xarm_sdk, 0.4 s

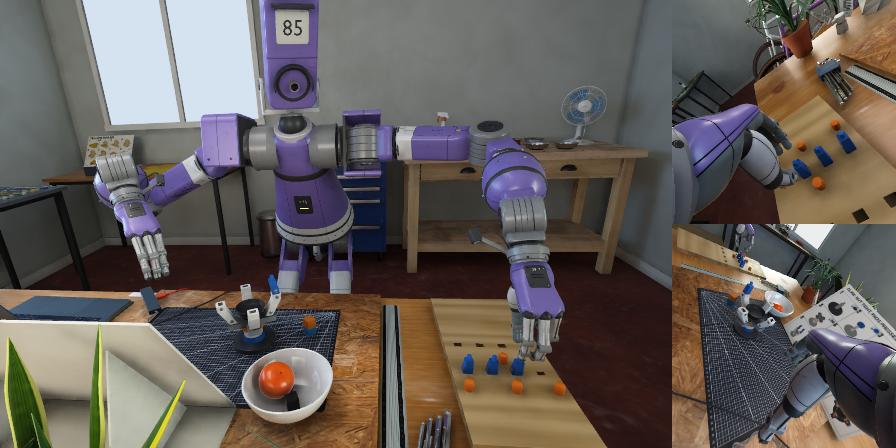R 416 -258 171, 0 -1 -100, 70 71 -1, 96, tips 15 -12 123, 21 106 124, 4 106 125, -13 107 122. L 541 468 80, 0 0 -100, -100 -1 0, 30, tips 15 -25 125, 24 -69 126, 6 -69 125, -10 -40 66. Base. Camera 1081 223 479, -94 -11 -32, -11 99 -4
right.set_servo_cartesian([416.3, -258.0, 170.7, -179.7, 0.2, 135.4])
right.set_gripper_position(850)
right.move_thumb(15.1, -12.1, 123.0)
right.move_index(21.1, 105.7, 124.2)
right.move_middle(4.0, 106.4, 125.3)
right.move_ring(-12.5, 106.8, 121.6)
left.set_servo_cartesian([540.6, 468.4, 80.0, 179.9, 0.1, -89.4])
left.set_gripper_position(262)
left.move_thumb(15.2, -24.6, 124.6)
left.move_index(23.9, -69.3, 125.8)
left.move_middle(6.1, -69.0, 125.4)
left.move_ring(-9.9, -40.1, 65.7)
base.move(0.0, 0.0, 0.0)

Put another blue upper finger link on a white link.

right.set_servo_cartesian([416.4, -258.2, 170.9, -179.7, 0.2, 135.4])
right.move_thumb(14.9, -12.0, 123.1)
right.move_index(21.1, 105.6, 124.3)
right.move_middle(3.9, 106.3, 125.3)
right.move_ring(-12.6, 106.7, 121.6)
left.set_servo_cartesian([541.0, 466.1, 55.8, 179.9, 0.1, -89.0])
left.set_gripper_position(261)
left.move_thumb(14.5, -24.1, 124.6)
left.move_index(23.9, -69.4, 125.8)
left.move_middle(6.0, -68.3, 125.6)
left.move_ring(-10.2, -40.4, 65.6)
base.move(-0.1, 0.0, 0.0)
